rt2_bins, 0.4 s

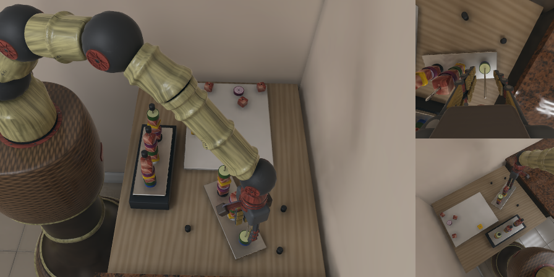R 620 -345 99, 1 0 -100, 23 -97 1, 47. Base. Camera 439 -770 1138, 9 58 -81, 99 -13 1

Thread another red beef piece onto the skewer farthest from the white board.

0 128 134 202 129 129 125 175 128 128 128
